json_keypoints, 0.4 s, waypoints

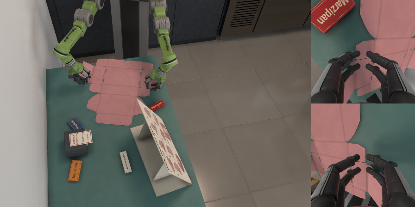R 576 -201 61, 1 40 -91, -1 -91 -40, 13, tips 19 -15 147, 18 14 147, -18 14 147, -18 -14 146. L 584 197 62, -1 -40 -92, -2 -92 40, 13, tips 18 14 147, 18 -15 147, -18 -14 146, -18 15 147. Base. Camera 1737 240 1428, -60 0 -80, -6 100 4
{"right": {"points": [575.1, -249.4, 171.0, 576.5, -185.8, 67.9, 576.1, -215.9, 54.6], "thumb": [18.5, -14.8, 146.9], "index": [18.4, 14.1, 146.8], "middle": [-18.4, 14.5, 146.6], "ring": [-18.4, -14.2, 146.3]}, "left": {"points": [585.9, 244.7, 171.6, 584.1, 181.5, 68.3, 584.7, 211.7, 55.1], "thumb": [18.2, 14.4, 146.7], "index": [18.4, -14.5, 146.9], "middle": [-18.4, -14.2, 146.4], "ring": [-18.4, 14.7, 146.5]}, "base": [0.0, 0.0, 0.000]}

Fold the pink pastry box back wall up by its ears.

{"right": {"points": [576.0, -232.6, 123.7, 577.6, -169.0, 20.6, 577.1, -199.4, 7.2], "index": [18.4, 13.6, 146.3], "middle": [-18.4, 14.8, 146.7], "ring": [-18.4, -14.4, 146.4]}, "left": {"points": [587.3, 242.0, 123.7, 585.3, 178.5, 20.5, 586.3, 209.2, 7.1], "thumb": [18.2, 14.1, 146.0], "index": [18.4, -14.2, 146.4], "middle": [-18.4, -13.9, 146.2], "ring": [-18.4, 14.5, 146.3]}, "base": [-0.1, 0.0, 0.000]}
